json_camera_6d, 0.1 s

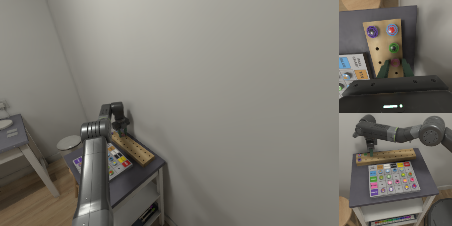R -345 158 1023, -2 86 50, 66 -36 66, 35. Camera 685, 0 -87 -49
{"arm": {"position": [-0.345, 0.158, 1.023], "rotation": [-0.751, -0.347, 0.562, 0.660, -0.364, 0.657], "gripper": 0.035}}

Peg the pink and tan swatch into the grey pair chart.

{"arm": {"position": [-0.345, 0.162, 1.024], "rotation": [-0.751, -0.348, 0.561, 0.660, -0.365, 0.657], "gripper": 0.035}}
